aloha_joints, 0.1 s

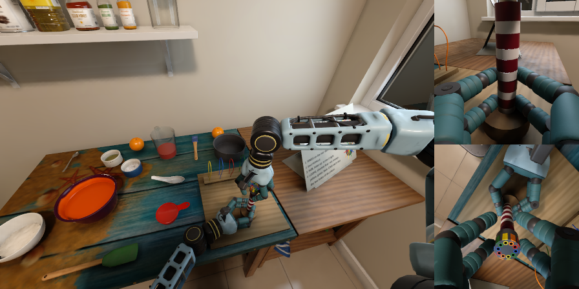R joints 116 55 -118 122 99 -77 24, 400 -196 945, -1 0 -100, 78 63 0, 20, tips 19 -18 131, 19 18 131, -19 21 132, -19 -20 132. L joints 5 -5 -39 74 102 -33 -15, 411 -206 820, 31 -95 -1, -95 -31 0, 14, tips 20 15 130, 19 -15 130, -19 -15 130, -19 15 130. Torso joints 678. Base. Camera 135 -20 1388, 75 -17 -64, -22 -97 0
[0.080, -0.088, -0.688, 1.299, 1.774, -0.571, -0.267, 0.12, 0.020, 0.015, 0.130, 0.019, -0.015, 0.130, -0.019, -0.015, 0.130, -0.019, 0.015, 0.130, 2.018, 0.953, -2.065, 2.125, 1.730, -1.340, 0.413, 0.18, 0.019, -0.018, 0.131, 0.019, 0.018, 0.131, -0.019, 0.021, 0.132, -0.019, -0.020, 0.132, 0.678, 0.000, 0.000, 0.000]

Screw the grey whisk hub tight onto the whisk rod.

[0.080, -0.088, -0.687, 1.294, 1.774, -0.571, -0.272, 0.00, 0.019, -0.021, 0.107, 0.019, 0.035, 0.073, -0.019, 0.035, 0.075, -0.019, -0.036, 0.076, 2.029, 0.914, -2.085, 2.080, 1.752, -1.316, 0.993, 0.18, 0.019, -0.018, 0.131, 0.019, 0.019, 0.131, -0.019, 0.006, 0.127, -0.019, -0.005, 0.127, 0.678, 0.000, 0.000, 0.000]
